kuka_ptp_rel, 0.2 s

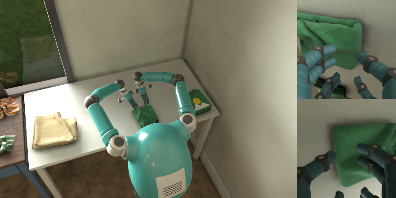R joints 120 45 -93 79 -67 95 54, 508 -116 91, -29 -15 -95, -96 -2 29, 32, tips 0 -25 145, 12 24 147, -12 25 147. L joints 123 44 -100 81 -44 63 53, 499 -26 88, -26 -39 -88, 95 2 -30, 32, tips 0 25 146, 12 -24 147, -12 -24 147. Torso joints 401. Base. Camera -667 385 1608, 59 -27 -76, -37 -93 4

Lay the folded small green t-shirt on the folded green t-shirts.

R: PTP_REL {A1 -1.36, A2 -3.42, A3 -0.30, A4 -6.97, A5 1.94, A6 3.78, A7 -4.16}
R: GRIP(31.8)
L: PTP_REL {A1 -2.29, A2 -2.31, A3 0.97, A4 -5.84, A5 2.94, A6 4.74, A7 -2.40}
L: GRIP(32.2)
